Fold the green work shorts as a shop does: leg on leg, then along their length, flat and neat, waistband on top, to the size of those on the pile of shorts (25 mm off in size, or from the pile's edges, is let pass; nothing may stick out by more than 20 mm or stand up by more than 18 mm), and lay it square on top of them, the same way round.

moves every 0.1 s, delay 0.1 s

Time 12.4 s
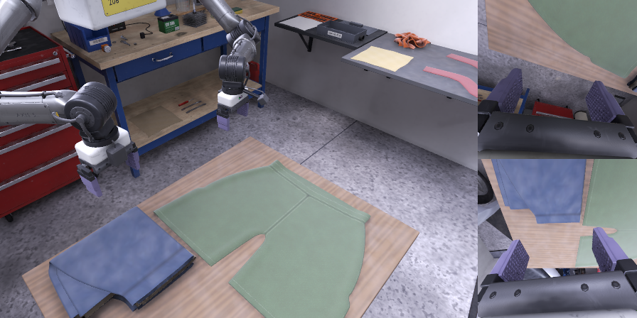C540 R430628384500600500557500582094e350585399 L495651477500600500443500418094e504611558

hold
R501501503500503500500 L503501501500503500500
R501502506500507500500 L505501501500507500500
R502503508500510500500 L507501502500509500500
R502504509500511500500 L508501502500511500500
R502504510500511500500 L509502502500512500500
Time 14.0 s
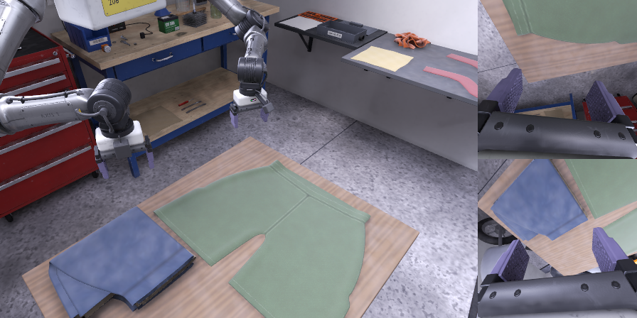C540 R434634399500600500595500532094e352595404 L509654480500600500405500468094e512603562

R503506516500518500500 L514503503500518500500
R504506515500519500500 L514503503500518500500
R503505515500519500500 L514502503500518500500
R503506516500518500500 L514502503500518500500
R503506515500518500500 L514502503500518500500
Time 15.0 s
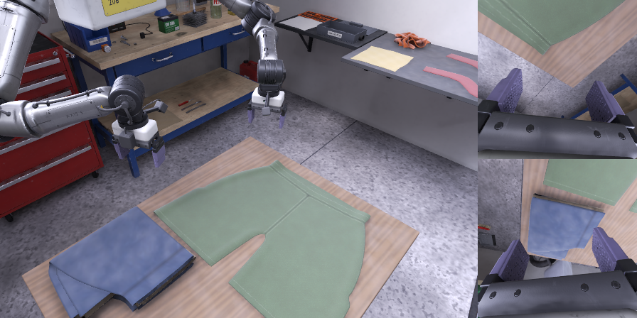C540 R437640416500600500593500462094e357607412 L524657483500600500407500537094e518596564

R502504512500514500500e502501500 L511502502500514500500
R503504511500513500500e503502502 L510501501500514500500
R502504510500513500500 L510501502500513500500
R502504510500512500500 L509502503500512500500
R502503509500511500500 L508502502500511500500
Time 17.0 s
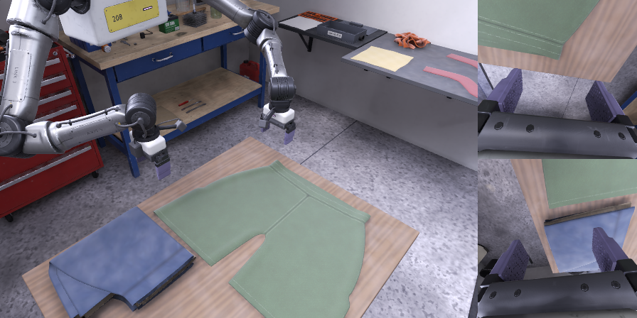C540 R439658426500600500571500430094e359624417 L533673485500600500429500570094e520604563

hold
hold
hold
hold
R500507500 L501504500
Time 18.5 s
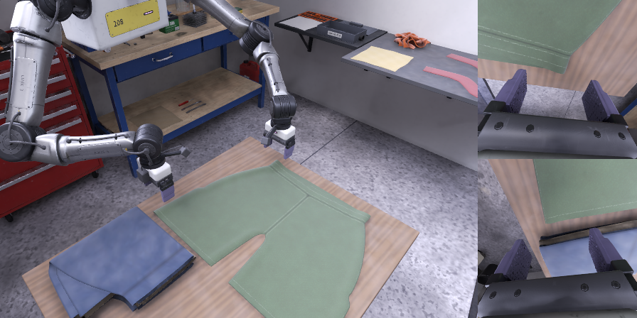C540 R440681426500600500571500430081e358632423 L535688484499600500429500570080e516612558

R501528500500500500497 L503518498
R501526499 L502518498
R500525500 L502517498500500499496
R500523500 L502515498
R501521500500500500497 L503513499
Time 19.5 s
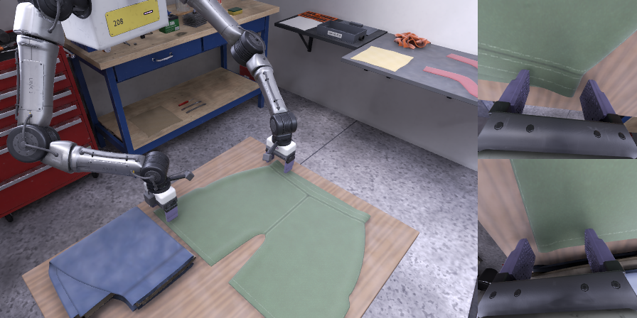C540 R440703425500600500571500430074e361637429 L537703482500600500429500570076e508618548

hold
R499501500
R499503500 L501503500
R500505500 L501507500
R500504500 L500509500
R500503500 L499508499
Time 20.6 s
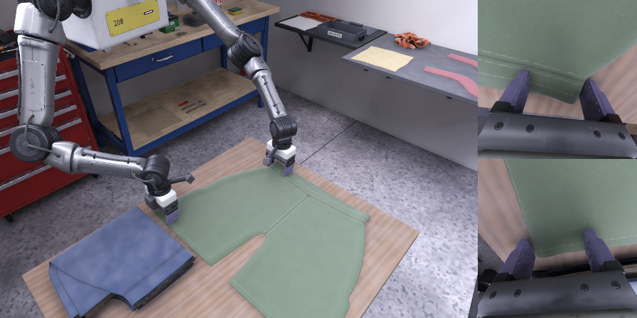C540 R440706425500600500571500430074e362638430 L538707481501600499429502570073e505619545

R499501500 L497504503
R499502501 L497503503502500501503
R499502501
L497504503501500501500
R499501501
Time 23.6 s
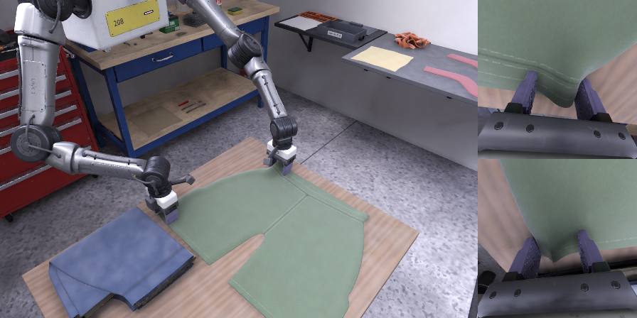C540 R441707425501600499571499430051e362638431 L538707481501600499429502570051e505619545

hold
hold
R497504502501500501494 L497505504501500501494
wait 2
R497505503 L496504504502500501500
R497505503501501501494 L496504504502500501494
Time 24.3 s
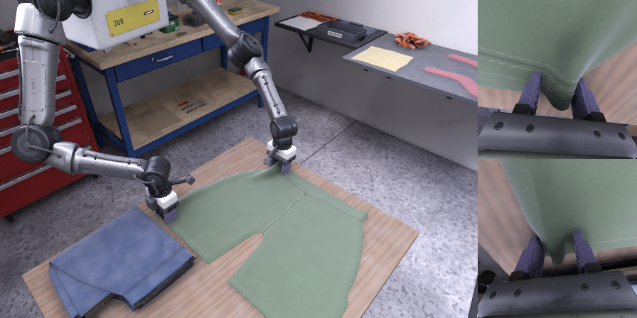C540 R441707425501600499571499430045e362638431 L538707481501600498429502570045e505619545

L497505504
R496504503501500501500
hold
R496505503501500501494 L497505505501500501494
hold
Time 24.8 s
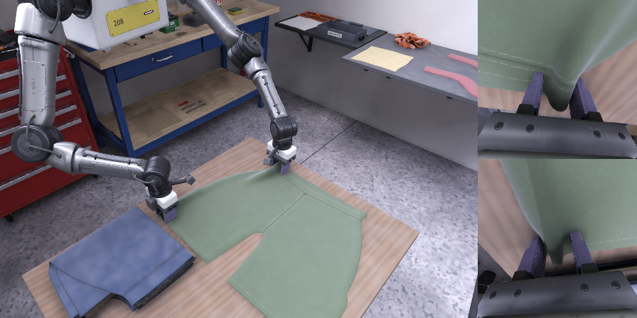C540 R441707425501600499571499429040e362638431 L538707481500600499429501570039e505619544

R496504503
hold
R497504503501500501494 L497505505502500500494
hold
hold
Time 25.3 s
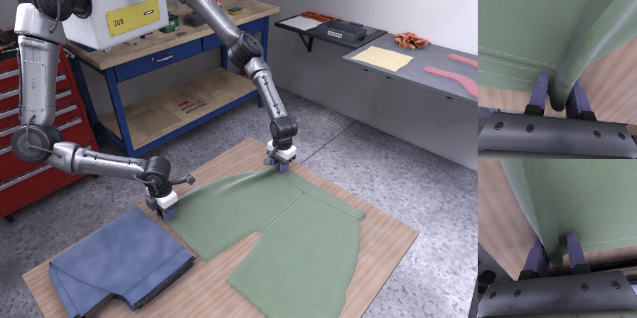C540 R441707425501600499571499429029e362638431 L538707481501600499429502570028e505619545

L497506504501500501500
R497504502501500501494 L497505504501500501494
hold
R496504503 L496506505
hold
R496504503500500500494 L496505505501500501494
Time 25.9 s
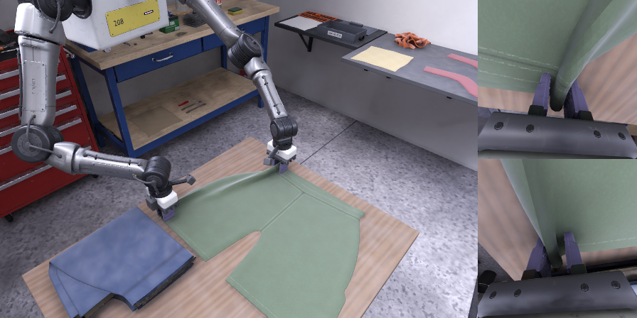C540 R441707425501600499571499429023e362638431 L538707481501600498429502570023e505619544

hold
R496504502501500501500
hold
R497504502501500501494 L497506504502500501493
hold
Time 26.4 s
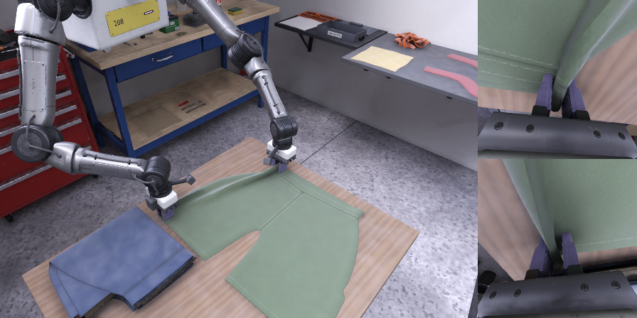C540 R441707425501600499571499429014e362638431 L538707481500600498429501570013e505619545

R496504502500500501495 L497506505501500500496
L497505505
L496505505501500501495
L497505504501500501495
R497503501
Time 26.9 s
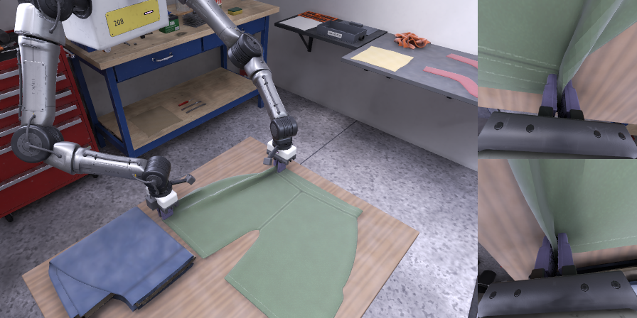C540 R441707425501600499571499430008e362638431 L538707481500600499429501571007e505619545

hold
L497504504
R497504501
hold
hold
R497503501 L498505504
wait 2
R497504501
hold
L497504504
R497503501
hold
L498505504
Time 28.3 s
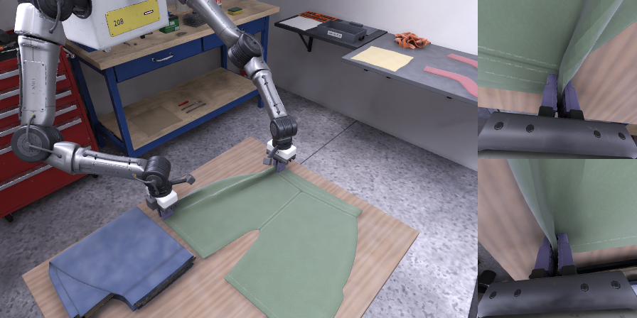C540 R441707425501600499571499430007e362638431 L538707481500600499429501571007e506619545

hold
hold
R497504501
hold
hold
R497503501 L498504504
hold
L498505503
hold
hold
L498504504
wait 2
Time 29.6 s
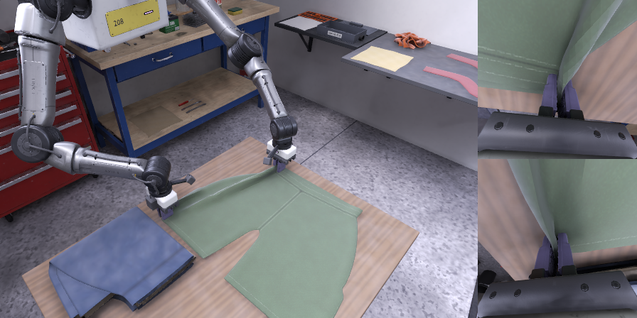C540 R441707425501600499571499430008e362638431 L538707481500600499429501571007e505619545

L498505504
R497504501
hold
R497503501
hold
hold
L498504504
hold
hold
L498505503
R497504501
hold
R497503501 L498504504
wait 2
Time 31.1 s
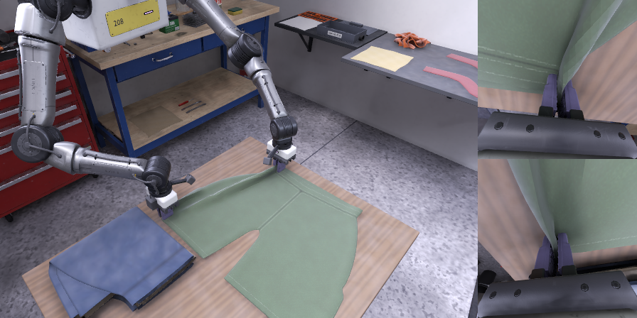C540 R441707425501600499571499430007e362638431 L538707481500600499429501571007e505619545

hold
L498505504
hold
hold
R497504501
hold
R497503501 L498504504
hold
hold
L498505503
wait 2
R496500502 L497503504
R496497502 L496500505
R496494502 L496498506
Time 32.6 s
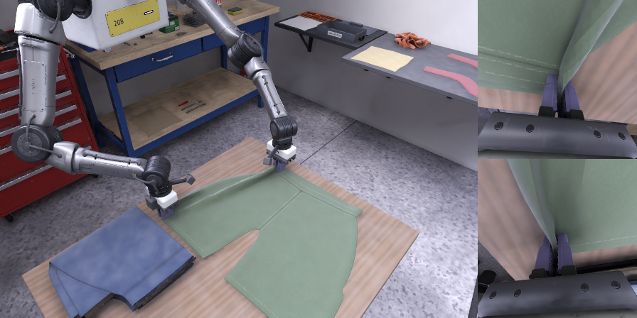C540 R441707425500600499571499430007e362638431 L538707481500600499429501570007e506619545

R497491502501500500500 L497496505501500500500
R498490502 L497494504
R497489503 L496492503501500500500
R496489504 L496492505
R495489504 L495492505
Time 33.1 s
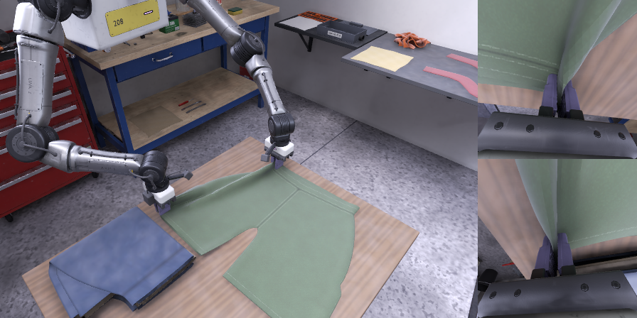C540 R439702427500600500571500430007e359637430 L535704484500600500429500570007e509619551

R495488504 L494493506
R494488505 L493493507501499501500
R494488506500500501500 L493494508
R493489506 L492494507
R493489507 L491495508
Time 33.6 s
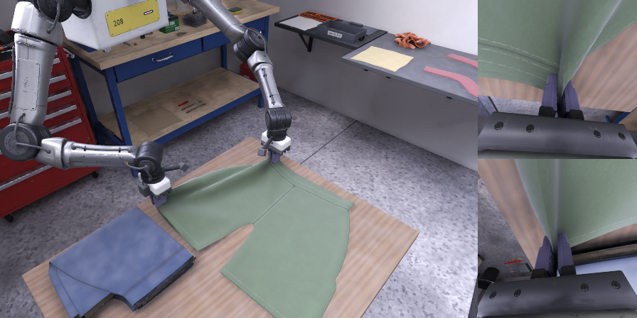C540 R436696429500600500571500430007e356636429 L532700487500600501428499570007e511618557

R492489508 L491495510
R491488510 L490495511
R490488510 L489494512
R489489510e489495497 L487494512
R488490511 L486495513
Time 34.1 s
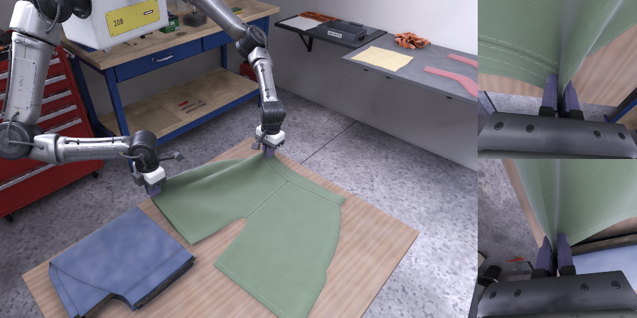C540 R432689434500600500571500430007e351634429 L527697492500600501428499570007e513618565

R487490512 L486495514
R487490513 L485495516
R487490514 L484496516
R486490514 L485497515
R486491513 L485497515
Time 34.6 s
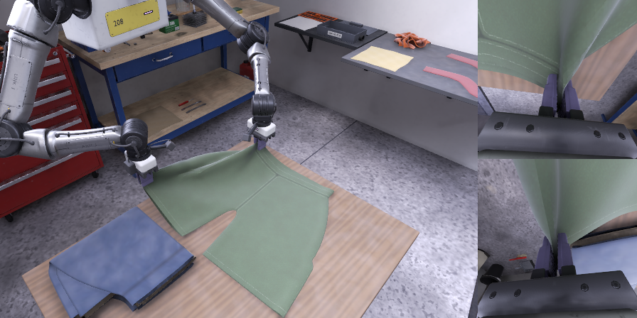C540 R425684440500600500571500430007e344632429 L519694500500600501428499570007e514618575

R486492513 L484497515e502497516
R487493514 L484497516
R487494514 L485497515
R487494513 L485499515
R487495512e490494500 L485499514
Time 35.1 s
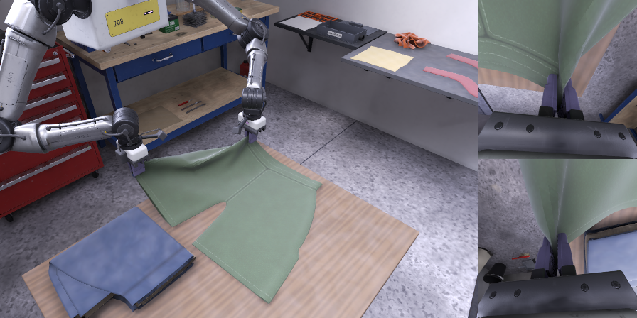C540 R417679448500600500571500430007e337630431 L510692508500600501428499570007e514618585

R488495511e491494499 L487499513
R489496510 L488499512
R490496510 L489500512
R492497509 L490500510
R495498505 L494500506
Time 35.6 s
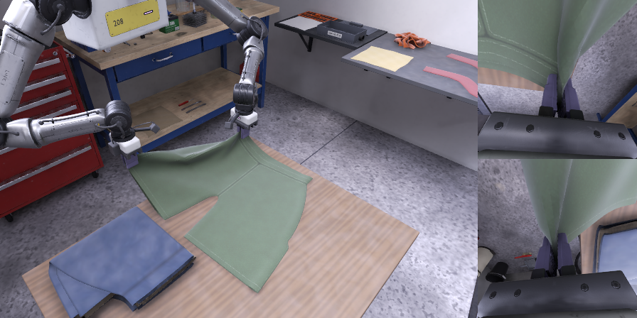C540 R412677453500600500571500430007e333628431 L504692515500600501428499570007e513618590

hold
hold
hold
hold
hold
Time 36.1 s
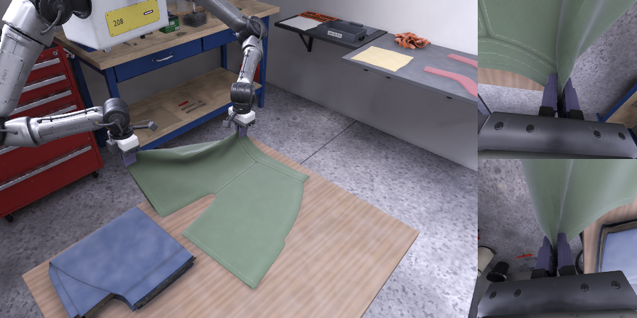C540 R410676455499600500571500430007e332628431 L502692516499600501428499570007e513618592

hold
hold
hold
hold
hold
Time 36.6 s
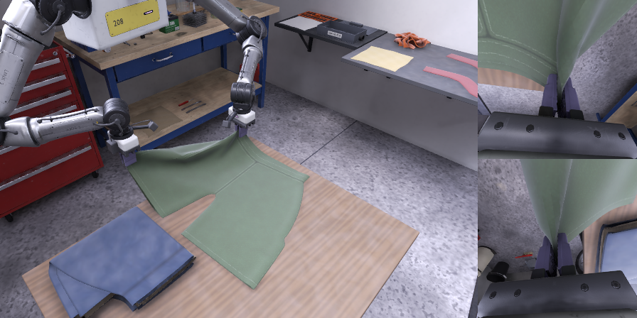C540 R411676455499600500571500430007e332628431 L502692516499600501428499570007e513618592

hold
R498501502 L498500501
R495501504 L496500503
R493501506 L495500505
R492501507 L495500506
R492501508 L494500506
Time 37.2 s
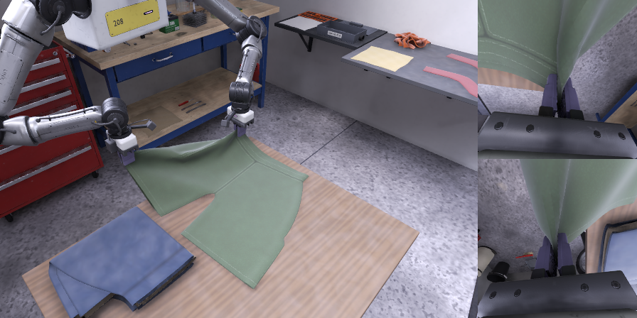C540 R408677456500600500571501430007e331628432 L501692517499600501428499570007e512618593

R491501509 L493500507
R490502510 L492500507
R490502510 L492500507
R489502510 L492500508499501499500
R489502510 L492500509
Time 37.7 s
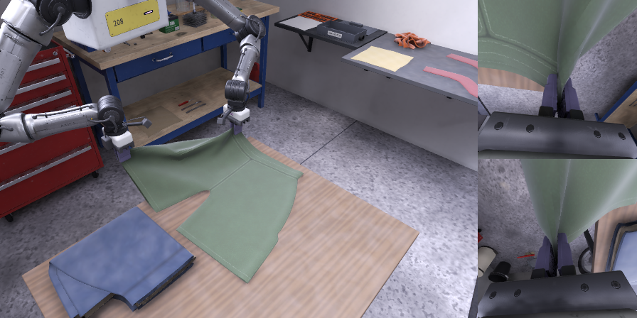C540 R403678462500600500571500430007e326626435 L497692521500600501429500570007e511618597

R488502511e488498509 L491500508500500500500
R489501510e486500515 L491500507
R489501510e487499514 L492500507
R489502510e489498509 L492500508
R490502509e490498508 L492500507
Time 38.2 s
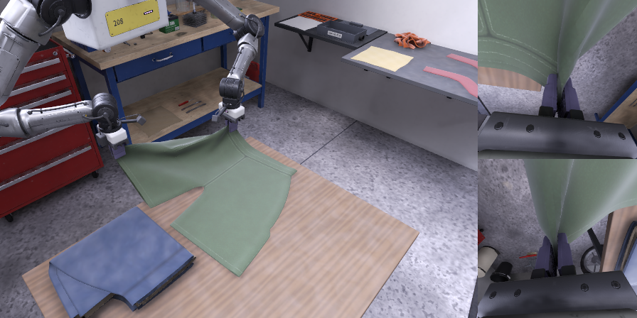C540 R397679467500600500571500430007e321626440 L492692525500600501429500570007e510618599

R491501509e490499511 L492500507
R492501508e489499513 L494500507
R493501508501500499500e490498513 L495500506
R494501506 L495500504
R494501505500500500500 L495500503
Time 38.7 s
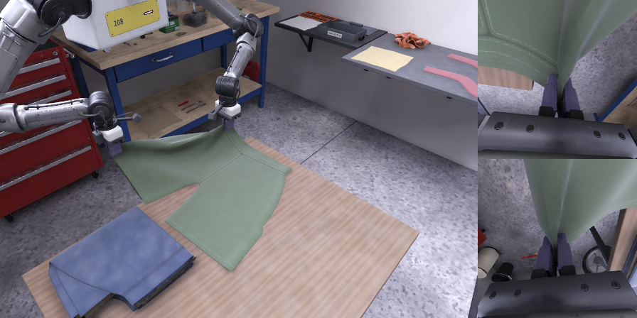C540 R393679471500600501571500430007e316625446 L489692529500600500429500570007e509618602

L498500502
R499500501
L500500500499501500500
hold
L500500501500500500500
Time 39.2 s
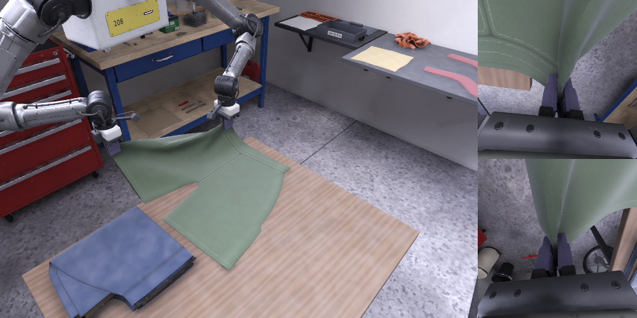C540 R392680472500600501571500430007e314624447 L488692529500600500429500571007e509619603

hold
hold
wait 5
R502496498501500501500 L500498499501500501500
R505493495501500502500 L501496498502500502500
R507491493502500502500 L503495497502500502500
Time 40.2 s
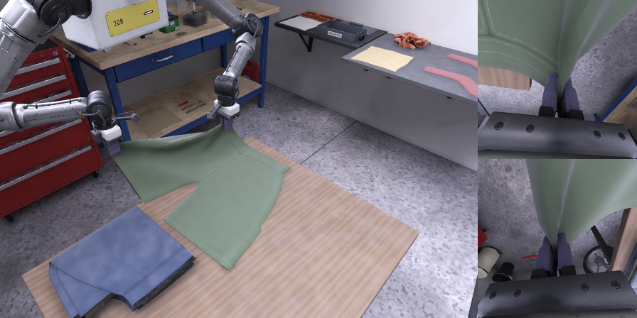C540 R392679472500600501571501430007e315624447 L488692529500600501429499570007e509618603

R508491493502500503500 L504495497502500502500
R508490492502500503500 L504495497503500503500
R509489492503500503500 L504495497503500503500
R509489491503500503500 L504495497503500503500
R509489491503500503500 L504494496503500503500
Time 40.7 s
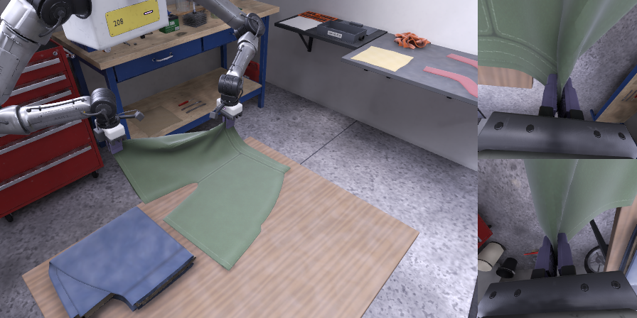C540 R397673467494600506571508430007e321628443 L490689527494600506429492570007e511617600

R510488491503500504500 L505493496503500503500
R512487489503500504500 L505493495504500504500
R513487489504499504500 L506494495504500504500
R513487488504500504500e519505488 L506494495504500504500
R513487488503500503500e519505489 L507493495503499503500
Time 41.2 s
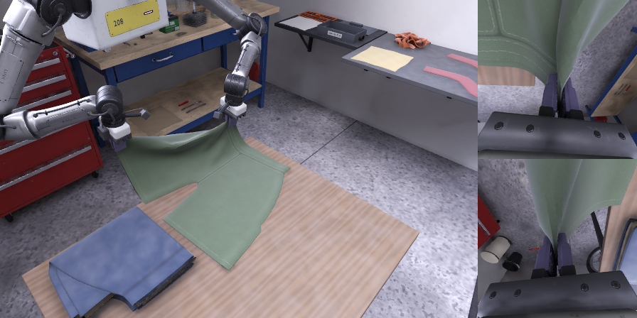C540 R402667463488599511570516431007e328631440 L492686525488599512430484570007e513616596

R514486487502500502500e519505489 L507492494502500502500
R515485486501500502500e520502484 L508492493
R516485485501500502500e521496477 L508492492502500501500
R516485485502500502500e522492474 L509493492502500502500
R516485485e521491474 L509493492502500502500
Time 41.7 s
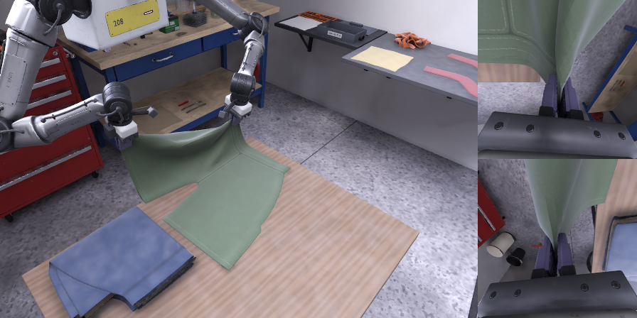C540 R410660456484598515569522431007e339632432 L496682522485598516430478568007e515615592

R517487485502500501500e521490475 L510493492502500502500
R518488484502500502500e521489476 L509494491
R518489483e521487477 L510495491501500501500
R519491483501500501500e520487479 L510496492501500501500
R519493483501500501500e519486480 L510497492501500501500
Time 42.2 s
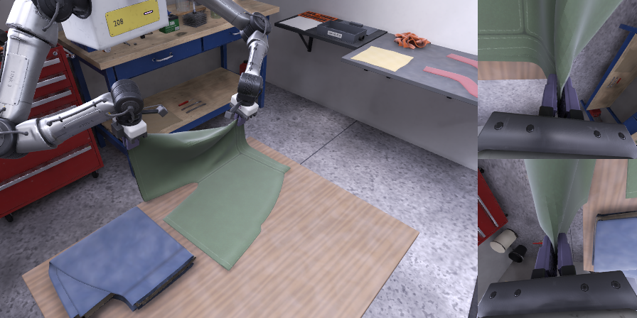C540 R419653447481597518569526432007e351626419 L501679517482597518431474568007e517613588

R520493482501500501500e519486481 L510497491501500501500
R520493482e519486482 L511497490
R520494482501500501500e518485483 L511497491501500501500
R520496482e517485485 L510498491
R520498482501500500500e516486487 L510499491
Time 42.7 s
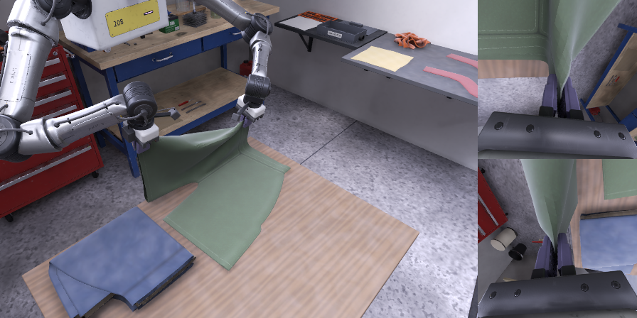C540 R430649438479596520568529433007e361619409 L507677513480596520432471567007e518613582

R519499483501500500500e515487488 L510500492501500501500
R518501484501500501500e516487489 L509501492
R518502484e516487490 L509501491
R517503485501500501500e515489492 L509501492501500500500
R517504485e514494496 L509502493
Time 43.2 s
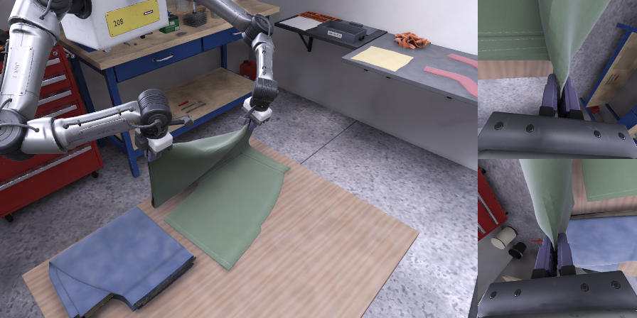C540 R440649429478595521568531433007e370612402 L512678508478595521432470567007e518612577

R516505486e514498499 L508502493501500501500
R516505486501500500500e513499500 L508503494
R515505487501500501500e514496498 L508503493
R515505487e514492496 L507503493501500501500
R514506487501500501500e513494497 L507502494
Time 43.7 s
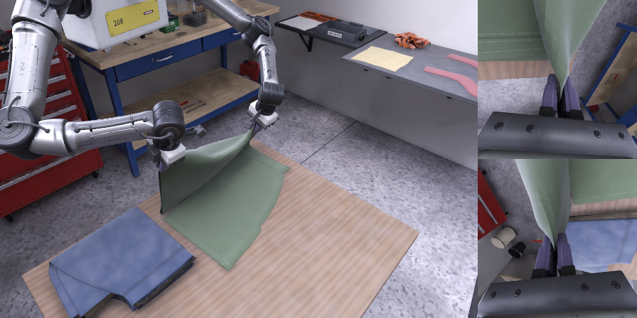C540 R449652421476594523567533434007e378609401 L516679504477595523433468566007e518612572

R512507488 L507503494501500501500
R512507490501500501500 L507504495
R512507490 L506503495501500501500
R511508490 L506503495
R510508491501500501500 L505504495
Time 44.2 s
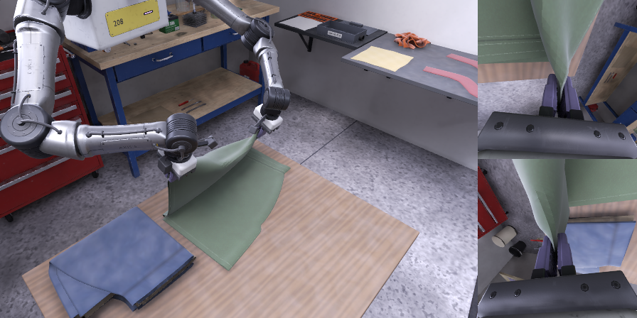C540 R456656415475594524567535434007e386608401 L520681501475594525433465565007e518612566

R509508492 L505504496501500501500
R509507492 L505504496
R508507492500500500500 L505503496
R508507493 L504503497501500500500
R507507495501500501500 L503503497
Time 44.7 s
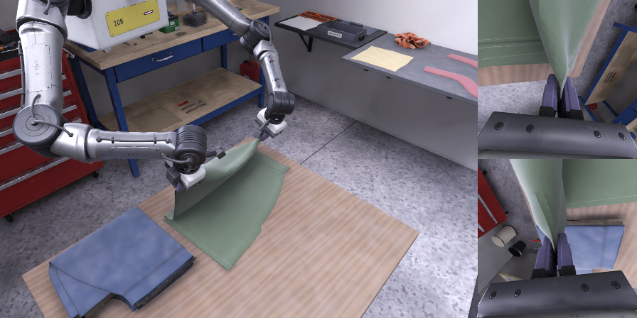C540 R461660410473593526566537435007e392609403 L523683498474593526433463565007e516613561

hold
R501500499
R500500500
hold
hold
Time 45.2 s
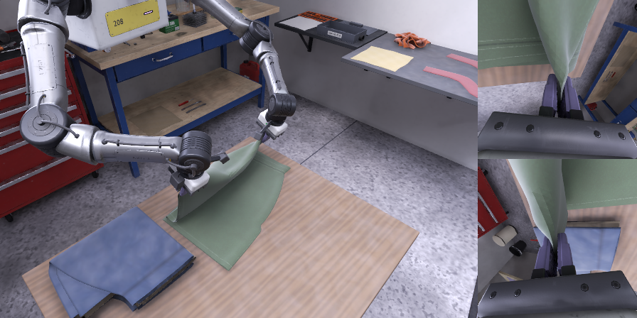C540 R462662409473593526566538435007e394610404 L523684498474593526433463565007e516613560

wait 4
R500499500
Re499502498 Le503501500
Re499504497 Le504503501
Re499506497 L501499500500500501500e504505503
Re499507497 Le504507503
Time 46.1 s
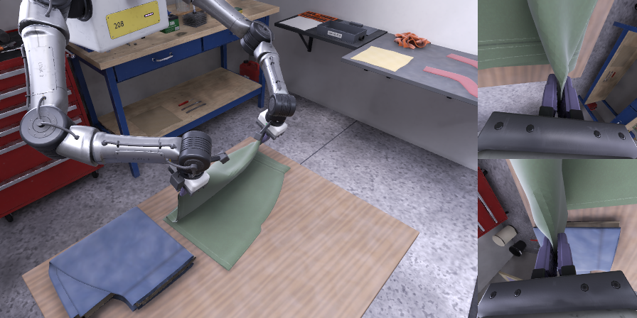C540 R462662409473593526566538435007e394611403 L523684498474593526434463565007e517613561

Re499509497 Le504508503
R500499499e499510496 Le505510504
Re499511496 L500499500e505511505
Re499513496 Le505512505
Re499513496 Le506512504
